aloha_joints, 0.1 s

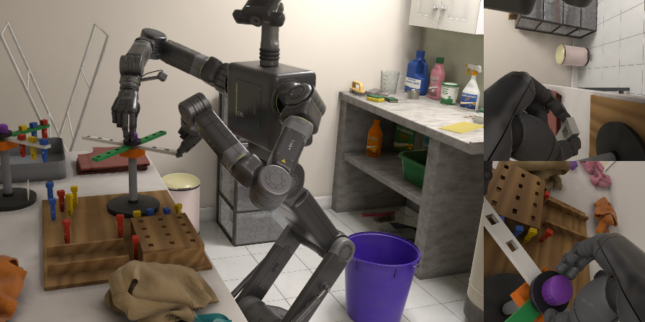R joints 122 52 -116 116 106 -45 2, 423 -128 1065, -1 -1 -100, 54 84 -1, 44, tips 15 17 124, 23 76 126, 7 76 125, -10 40 66, -21 39 59. L joints 52 33 -41 123 100 -85 -80, 320 23 1033, 32 -48 -82, 83 56 0, 8, tips 16 -31 124, 16 -63 125, 7 -45 62, -10 -43 56, -22 -42 51. Torso joints 317. Base. Camera 1043 1523 1542, -51 -81 -30, -85 52 4
[0.899, 0.576, -0.713, 2.145, 1.744, -1.478, -1.404, 0.09, 0.016, -0.031, 0.124, 0.016, -0.063, 0.125, 0.007, -0.045, 0.062, -0.010, -0.043, 0.056, -0.022, -0.042, 0.051, 2.132, 0.902, -2.021, 2.023, 1.844, -0.785, 0.032, 0.46, 0.015, 0.017, 0.124, 0.023, 0.076, 0.126, 0.007, 0.076, 0.125, -0.010, 0.040, 0.066, -0.021, 0.039, 0.059, 0.317, 0.000, 0.000, 0.000]

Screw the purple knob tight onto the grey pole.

[0.899, 0.576, -0.713, 2.145, 1.744, -1.478, -1.404, 0.00, 0.017, -0.041, 0.121, 0.017, -0.052, 0.122, 0.007, -0.045, 0.062, -0.010, -0.044, 0.056, -0.022, -0.042, 0.051, 1.976, 0.885, -1.862, 1.867, 2.128, -0.948, -0.559, 0.46, 0.015, 0.017, 0.124, 0.023, 0.076, 0.126, 0.007, 0.077, 0.125, -0.010, 0.040, 0.065, -0.021, 0.039, 0.059, 0.317, 0.000, 0.000, 0.000]
